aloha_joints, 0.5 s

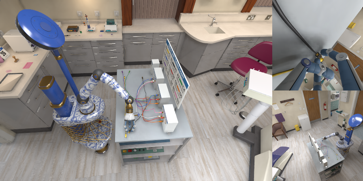R joints -13 31 -40 101 -35 43 95, 492 -315 912, -3 -71 -71, -2 -71 71, 28, tips 0 29 103, 17 8 147, -16 8 147. Torso joints 410. Base. Camera 496 -793 1968, 6 65 -75, 100 -7 2
[-0.221, 0.545, -0.692, 1.771, -0.608, 0.757, 1.661, 0.19, 0.000, 0.029, 0.103, 0.017, 0.008, 0.147, -0.016, 0.008, 0.147, 0.410, 0.000, 0.000, 0.000]

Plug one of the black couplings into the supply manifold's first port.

[-0.235, 0.488, -0.689, 1.741, -0.610, 0.815, 1.603, 0.19, 0.000, 0.029, 0.103, 0.016, 0.008, 0.147, -0.016, 0.008, 0.147, 0.410, 0.000, 0.000, 0.000]
